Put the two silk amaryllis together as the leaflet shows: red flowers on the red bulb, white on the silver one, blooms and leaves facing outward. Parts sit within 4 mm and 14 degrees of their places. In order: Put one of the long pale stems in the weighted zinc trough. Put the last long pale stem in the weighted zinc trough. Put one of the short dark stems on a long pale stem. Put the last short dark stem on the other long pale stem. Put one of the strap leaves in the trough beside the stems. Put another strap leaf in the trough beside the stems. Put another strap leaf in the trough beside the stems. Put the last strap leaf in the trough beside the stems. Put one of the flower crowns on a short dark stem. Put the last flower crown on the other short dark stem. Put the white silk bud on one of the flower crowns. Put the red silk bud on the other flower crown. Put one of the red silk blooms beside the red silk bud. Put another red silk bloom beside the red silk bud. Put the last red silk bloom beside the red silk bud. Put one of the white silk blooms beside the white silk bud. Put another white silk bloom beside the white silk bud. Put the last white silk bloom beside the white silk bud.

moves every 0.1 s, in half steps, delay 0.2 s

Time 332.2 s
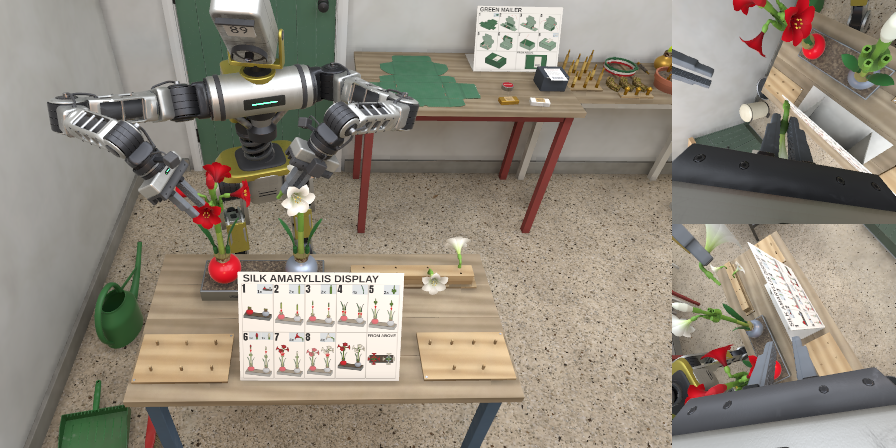C543 R421700470551585490466509406023e343670524 L477699489453587487584549525011e546676548

R375540494520560539500 L518546561494522444500
R377536497523560537500 L517538550493520451500
R390532500525558532500e495498507 L514530538493514463500
R407528501526554527500 L508522523493510472500
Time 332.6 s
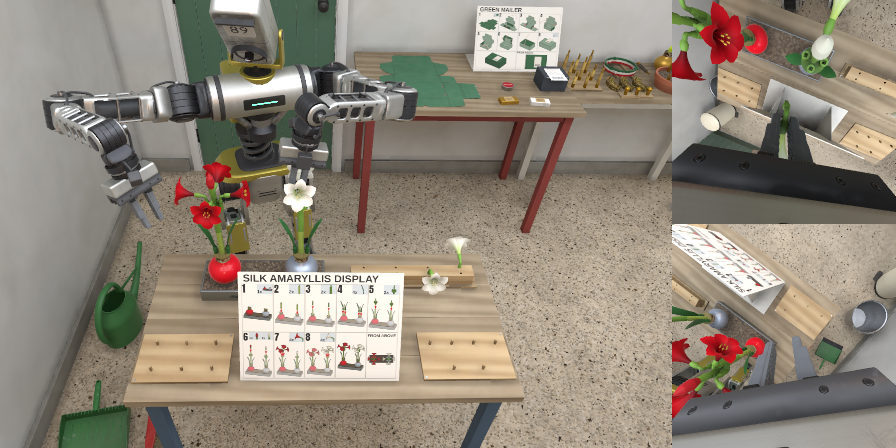C543 R395708468520597485428505431023e338673529 L481708502490599487599511509011e545670549

R433520503523544521500 L504514511497506483500
R460512502519532517500
R482506501512518509500
R494502501505508504500 L502500499500500500500
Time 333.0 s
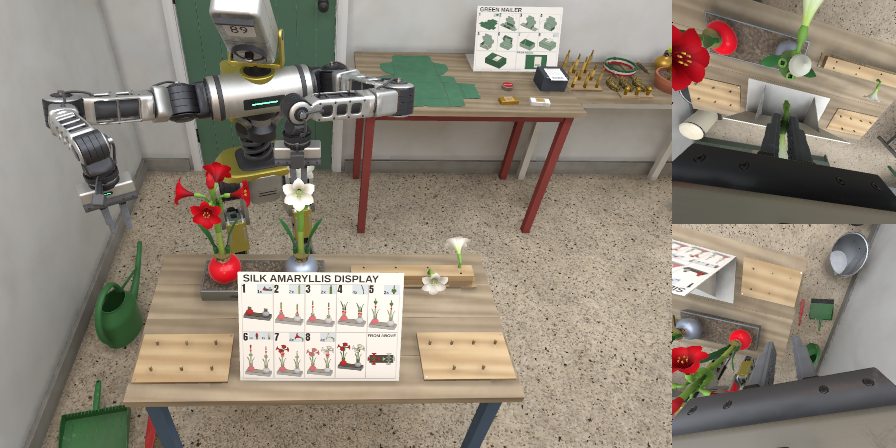C543 R379712468501600499408500460023e339672528 L482712506503599485600498504011e543668548

hold
hold
hold
L498506513
L497512527
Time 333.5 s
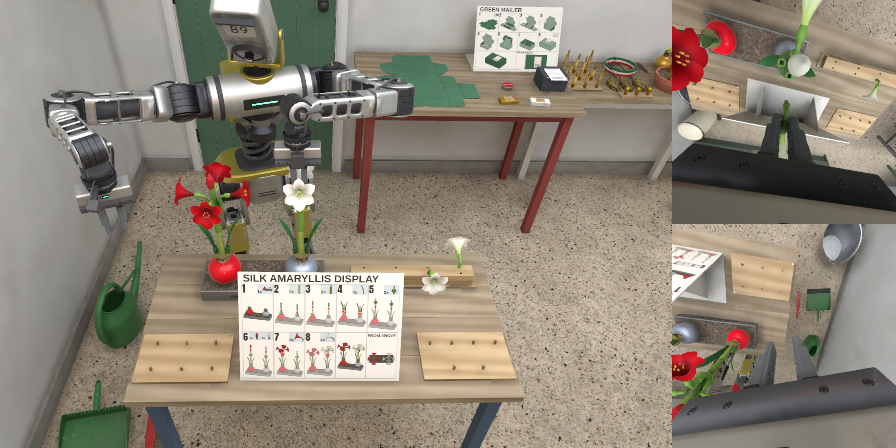C543 R379712469500600500407500462023e339671528 L482712505503599485600497504011e543668548

L499518535
L498520533501502502500e515502510
L499524523
L501524513
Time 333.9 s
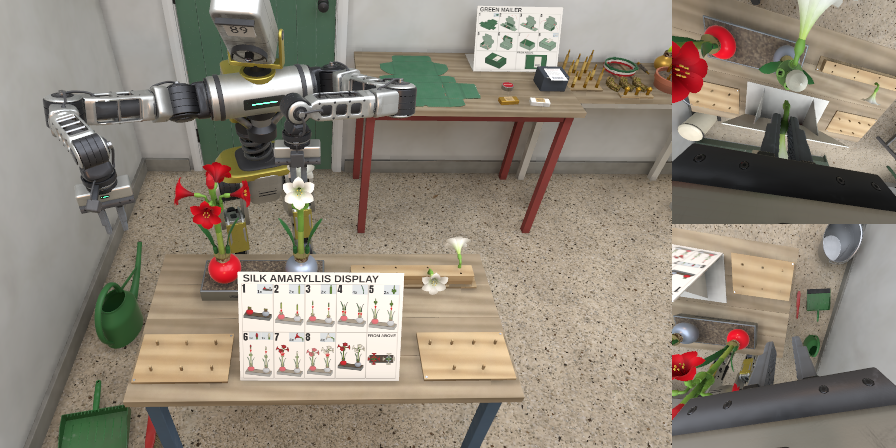C543 R379712469500600500407500462023e339671527 L482715512503599485600498503011e546669550

L500524504
L499524498
L500524496
L500522496
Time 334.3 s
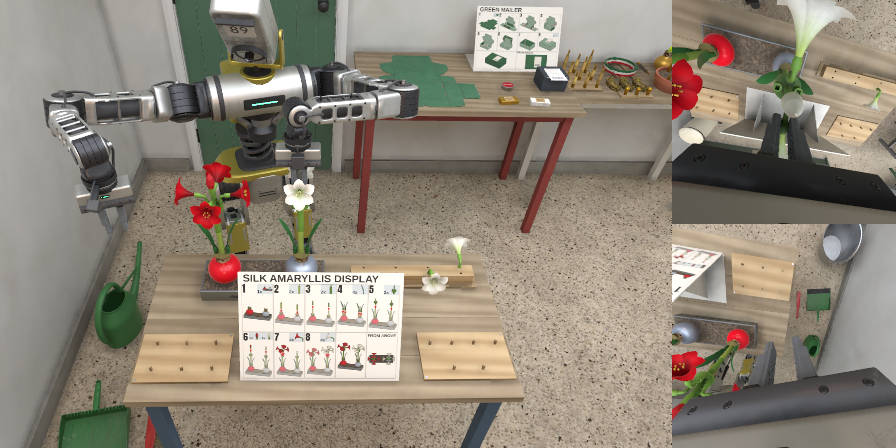C543 R379712469500600500407500462023e340671527 L482720513502599485600498503011e547672550

L501518493504500500500
L500512488510500501500
R500500500 L500508484514500501500
L499506482514500501500
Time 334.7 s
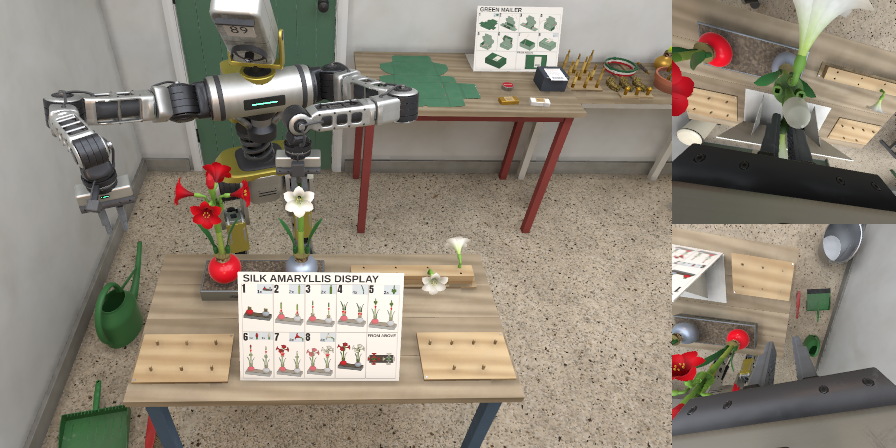C543 R379712469500600500408500462023e340671527 L482724512502599487600498503011e546674549

L501506481516500500500
L501506481516500500500
L499504487516500500500
L499502494514500501500
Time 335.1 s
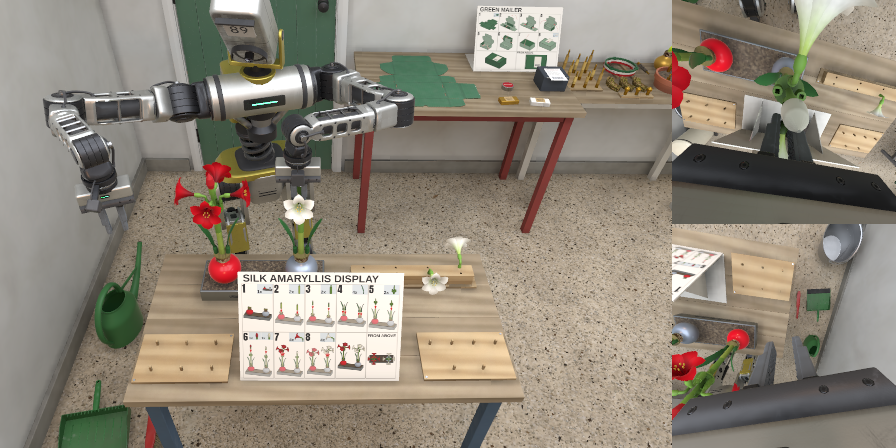C543 R379712469500600500408500462023e340671527 L482725508501600501600499503011e542676546

L500500500510500501500
L500500500
hold
hold
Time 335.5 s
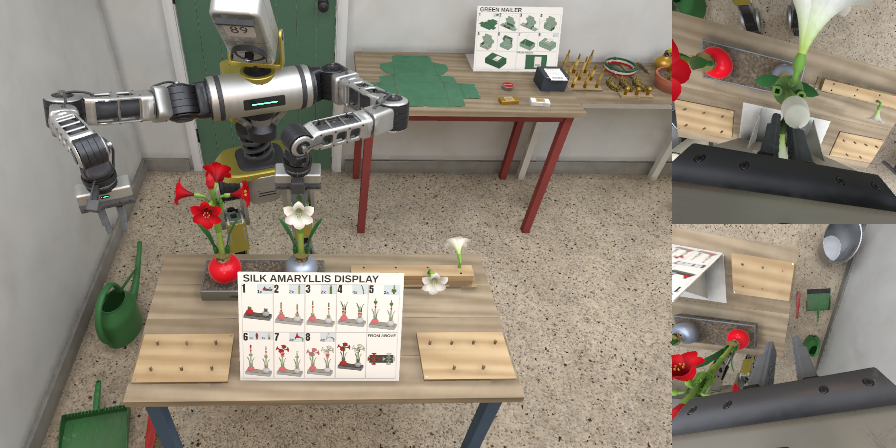C543 R379712469500600500408500462023e340671527 L482726507501600508600499503011e540677544

L500500500500500500526
hold
hold
hold
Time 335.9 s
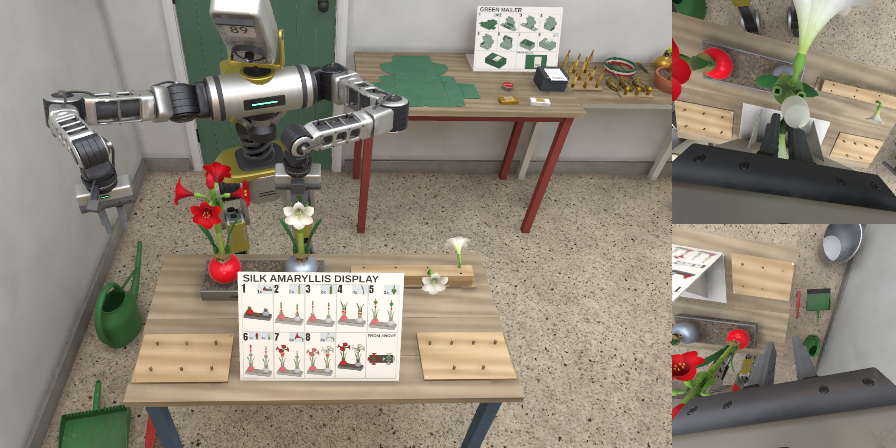C543 R379712469500600500407500462023e339671527 L482726507501600508600499503037e540677544

L500498500
L502484499
L501468497
L500452496
L500442496
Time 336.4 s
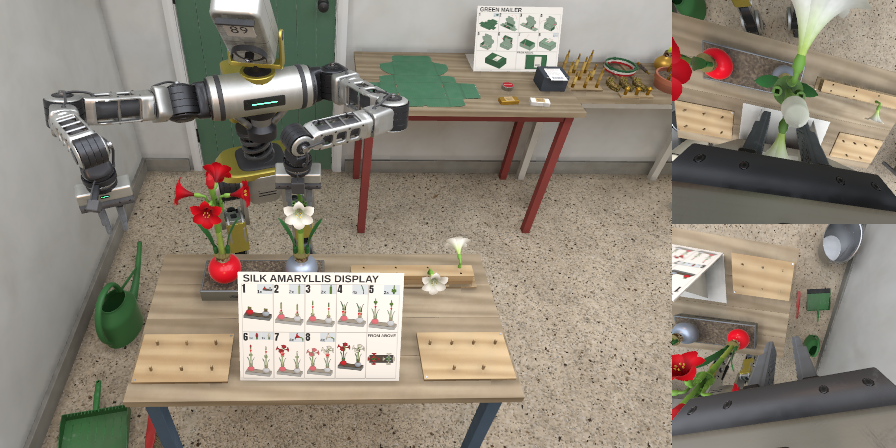C543 R379712469500600500407500462023e340671527 L482722507501600508600499503037e540675544

L501440497e490466503
L505448497e494468506
L523476501
L547506501500500500495
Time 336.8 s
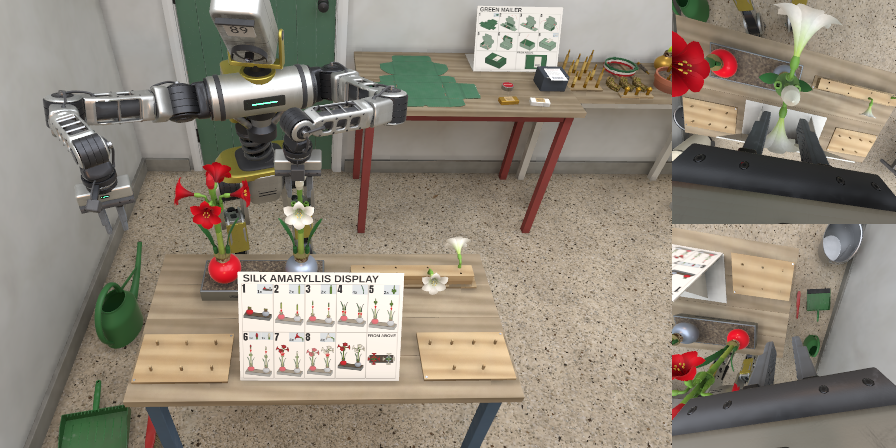C543 R379712469500600500408500462023e339671527 L482712506501600508600499503037e538669545

L570534502
L585552505
L595566506
L598572507
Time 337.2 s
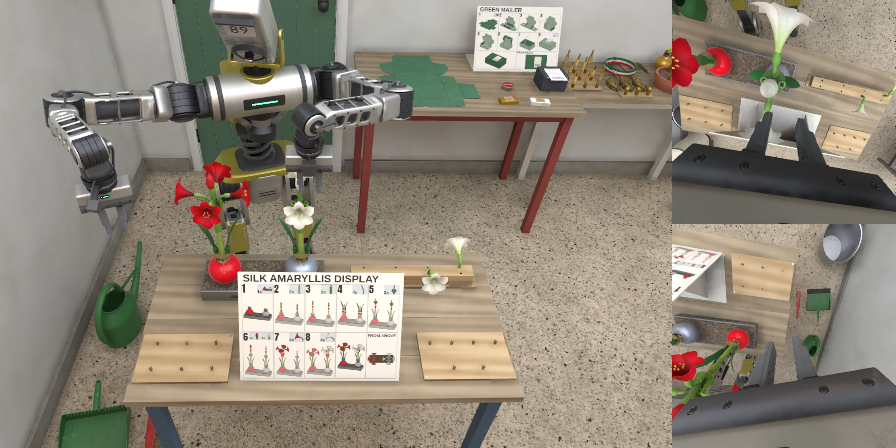C543 R379712469500600500408500462023e339671527 L496716507501600508600499503032e548673550

L597576506e559538552
L597576506e553534553
L597576506497500499500e544532551
L596576508
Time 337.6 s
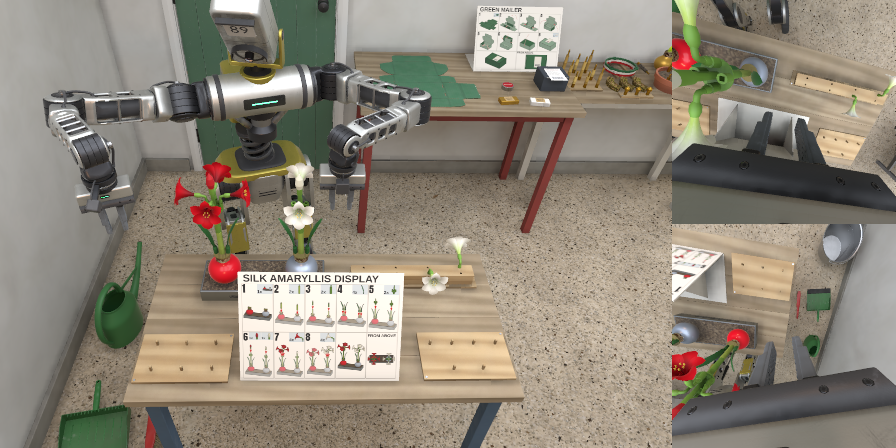C543 R379712469500600500408500462023e339671528 L517732508500600508600499503032e560682561

L596576508
L597576506
L595578506
L595578506
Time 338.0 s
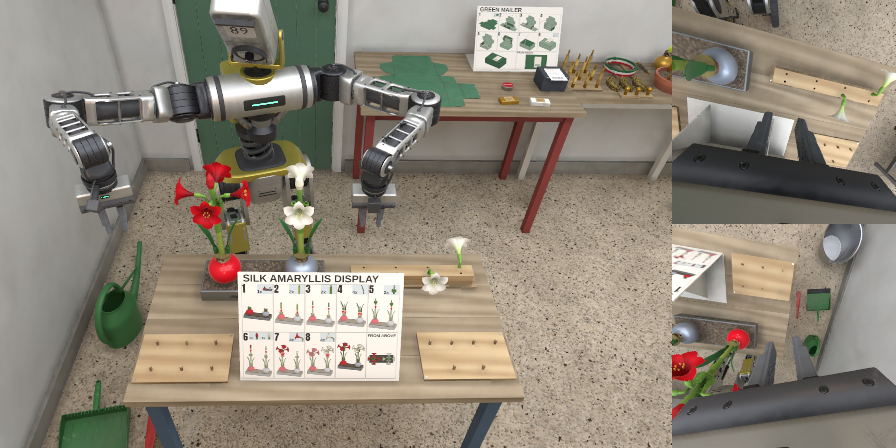C543 R379712469500600500407500462023e340672527 L535746510500600507600499502032e568689571

L595578506
L595578506e507524521
L593578507e503524514
L591578507e498528505
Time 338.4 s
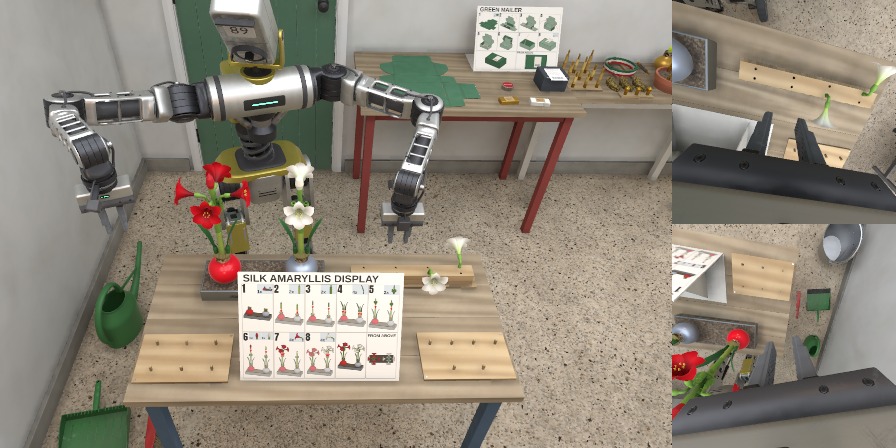C543 R379712469500600500408500462023e339671527 L558765511500600507600500503032e570696577

L584574506e496526500
L571564504
L549550502
L531536501498498501500
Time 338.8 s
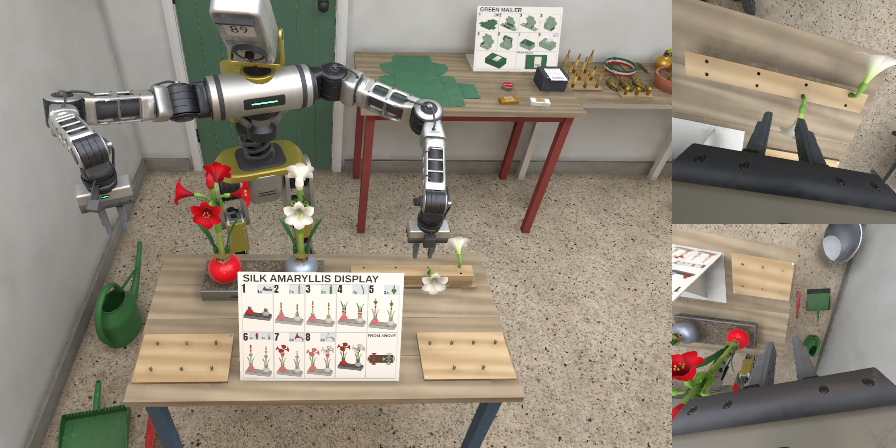C543 R379712469500600500407500462023e339671528 L576781513500600507600499502032e569701577

L515518498
hold
L500500500
hold
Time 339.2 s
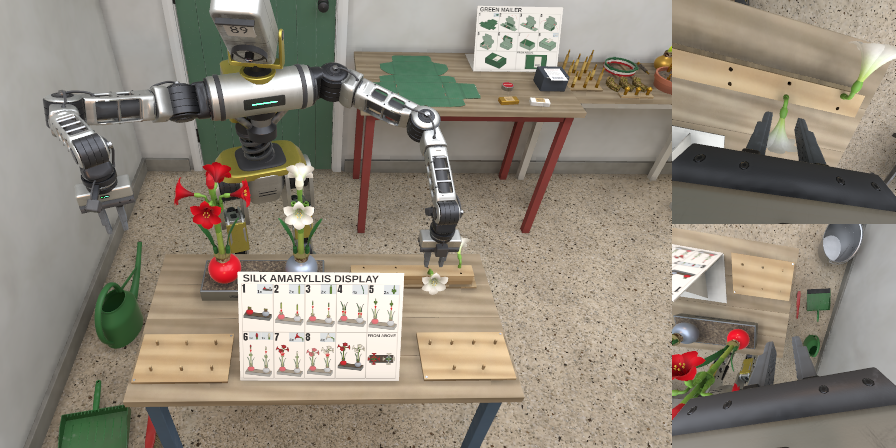C543 R379712469500600500407500462023e339671527 L580786513500600506600500503032e568704576

L500502500
L498512501
L499524503
L500534504
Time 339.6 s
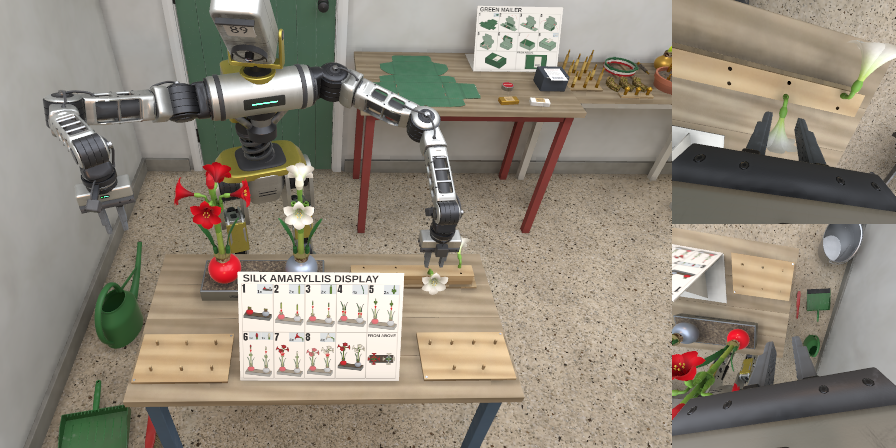C543 R379712469500600500407500462023e339671527 L580786513500600506600500503032e568704576

L501536502
L501534502
L498526501
L498520501
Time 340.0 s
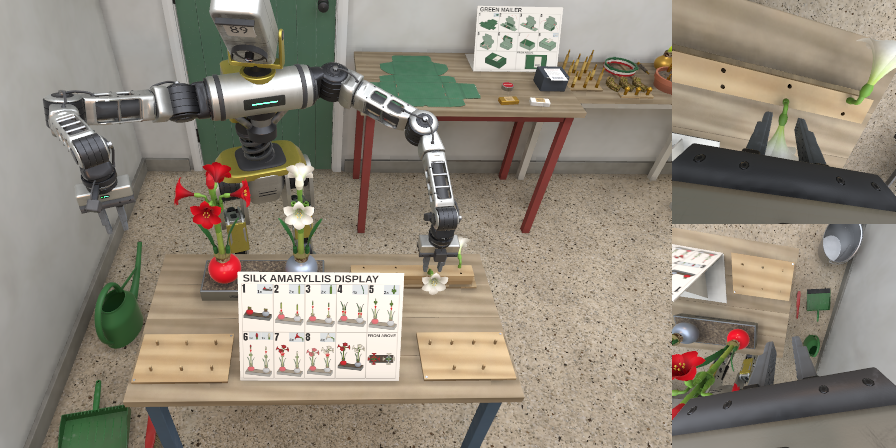C543 R379712469500600500408500462023e339671527 L580794514500600506600500503032e566708574

L500512500
L500506500
L500502500
hold
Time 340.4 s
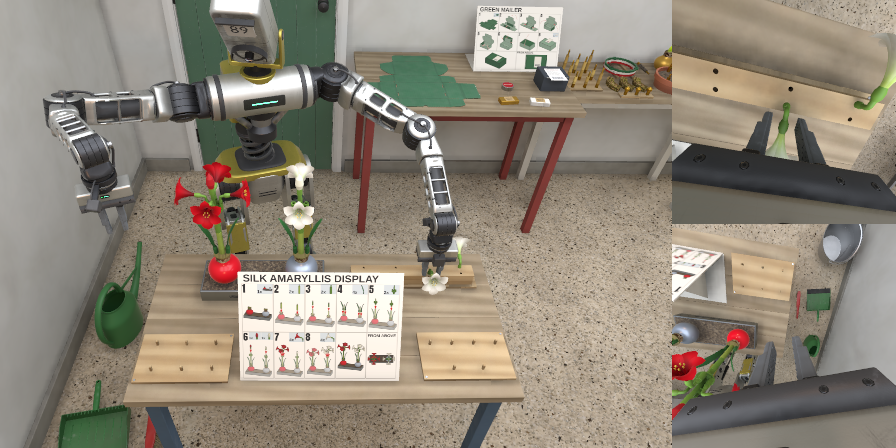C543 R379712469500600500408500462023e339671527 L580797514500600506600500503032e566710574

L500500500500500500468
hold
hold
hold
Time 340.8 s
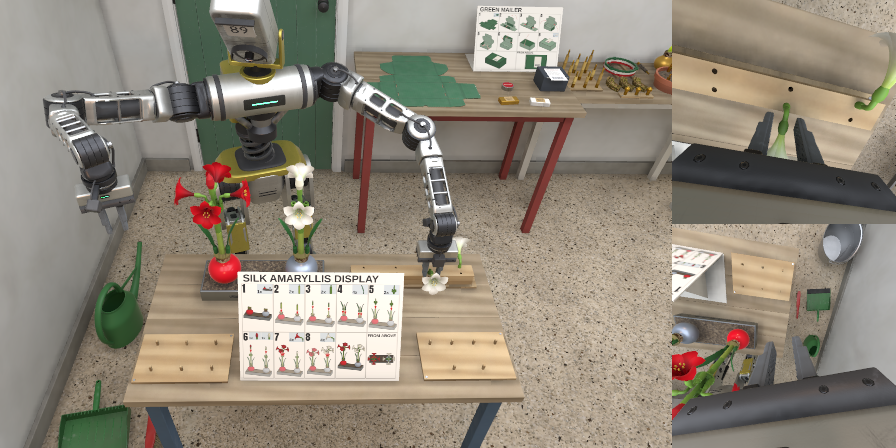C543 R379712469500600500408500462023e339671527 L580797514500600506600500503011e565710574

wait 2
L500486500
L499470498
L496458497500494500500
L489450497500486500500
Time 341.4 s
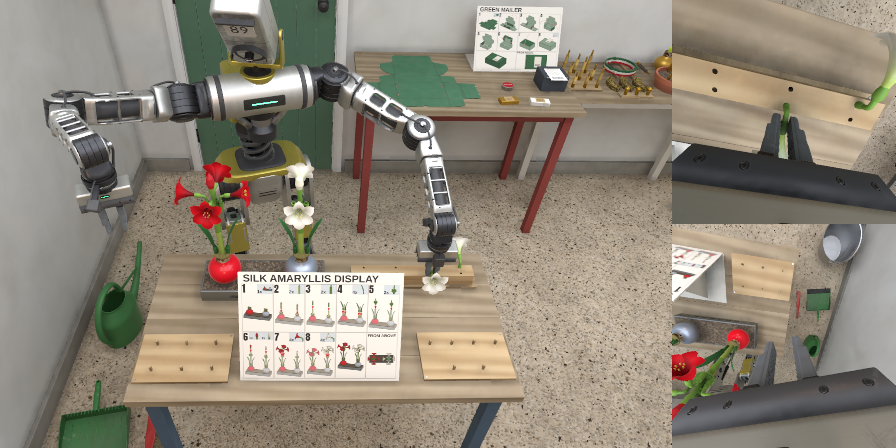C543 R379712469500600500407500462023e339671527 L580794514500600506600500503011e566708574

L468436500500472500500e517462518
L444424502500462500500
L424414503498456501500
L412410503498452501500
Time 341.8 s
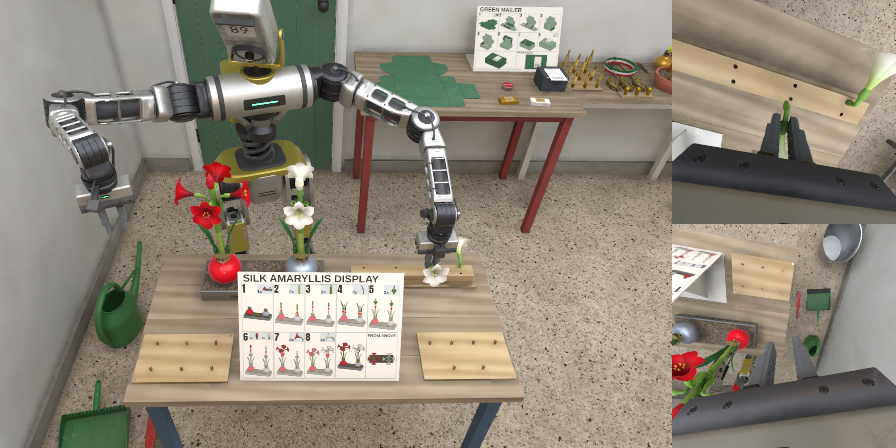C543 R379712468500600500408500462023e339671527 L575783513500600506598499518011e570701578

L408408503500452500500
L403410503500452500500
L403410503500452500500e499468489
Re500502500 L403412503500454500500e494464481
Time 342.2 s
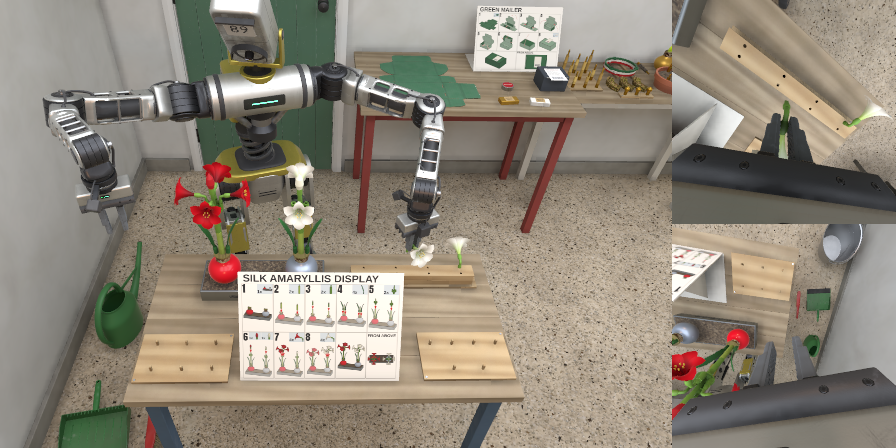C543 R379712469500600500407500462023e339671527 L554761514498600503584499554011e572695581

L402412504500454500500e492466473
Re500500500 L402412504499452498500e486466467
L401412503499452498500e479464459
L402414504500454500500e475462455
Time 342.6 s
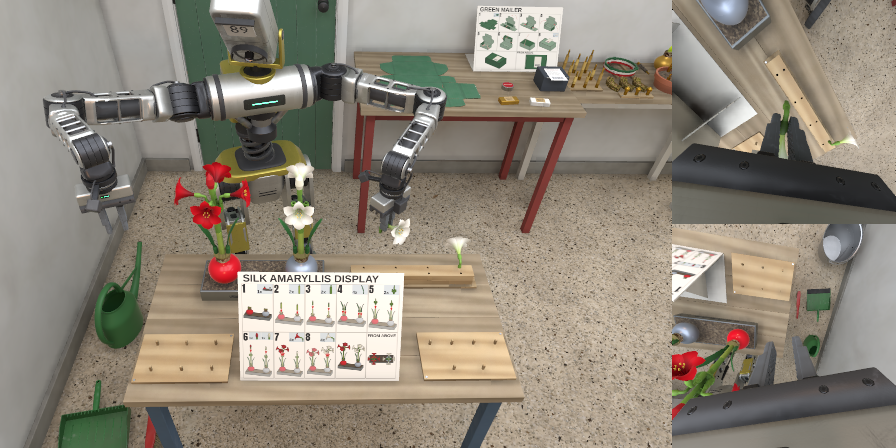C543 R379712469500600500408500462023e339671527 L533742515499600502561499579011e570687576

L402414504500452500500e468458451
L402418504500448500500e459452447
L406424504502448499500
L417432503501450497500
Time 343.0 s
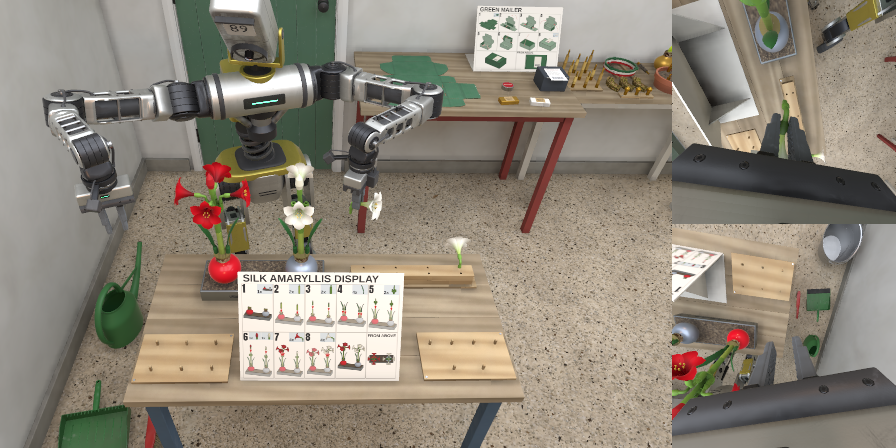C543 R379713469500600500407500462023e339672527 L515726516499600501534499594011e563678566

L442458503499458498500
L467482502500470500500
L487496501501484502500
hold
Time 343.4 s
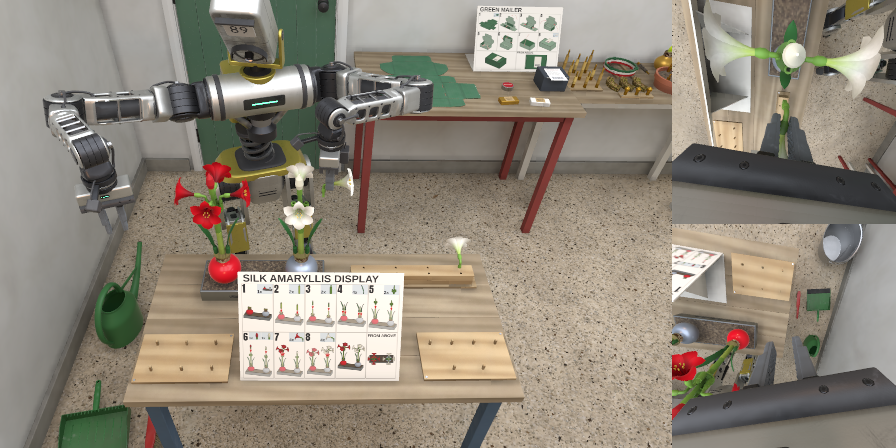C543 R379712469500600500407500462023e339671527 L499714516500600501500499600011e556671559

hold
hold
L486502499
L472506499502500499500
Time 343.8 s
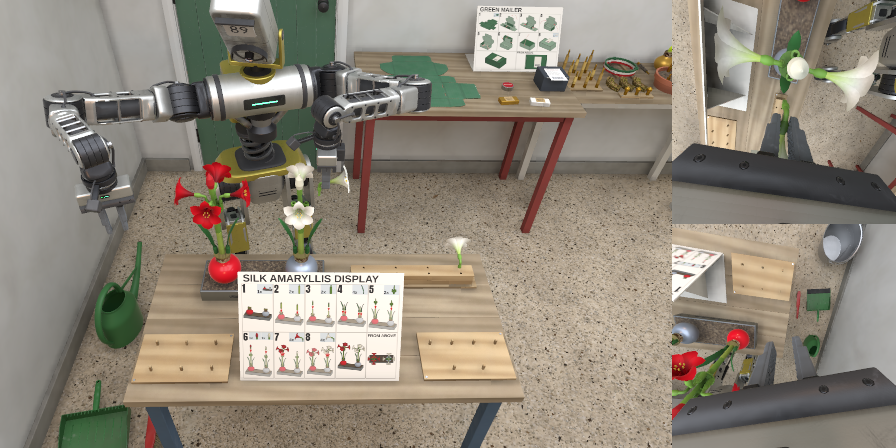C543 R379712469500600500408500462023e339671527 L499714516500600501497499600011e556671558

L463512500
L465518499504500500500
L474522498
L484524500
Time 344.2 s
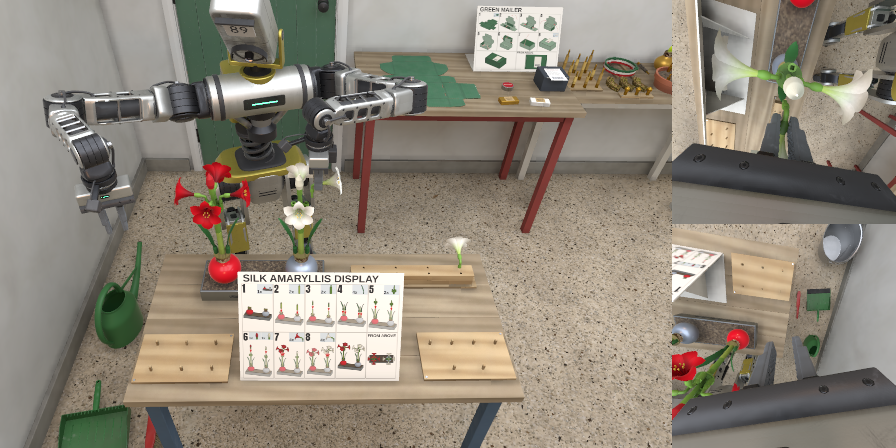C543 R379712469500600500407500462023e339671527 L492717516500600503497497600011e551671554

L494524501
L498524501
L500524500
L502524499501500502500
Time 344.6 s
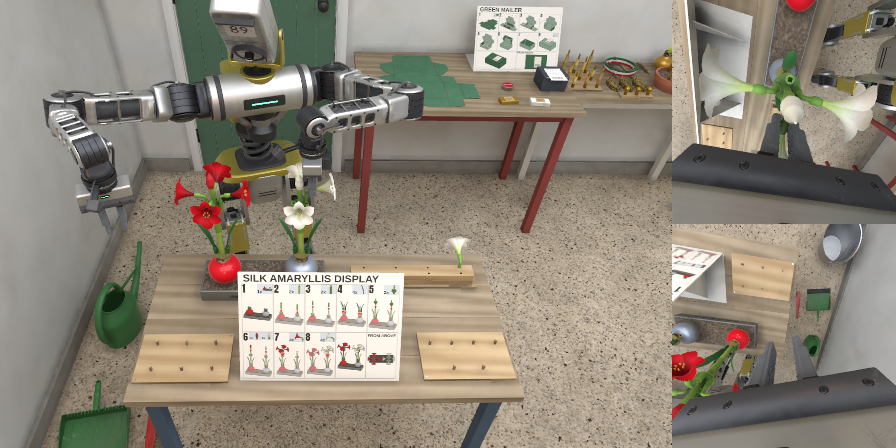C543 R379712469500600500408500462023e339671527 L490722516500600504497496600011e550673552

L507516501499500507500
L514510501500500512500
L519506501499500514500
L518506499498500517500
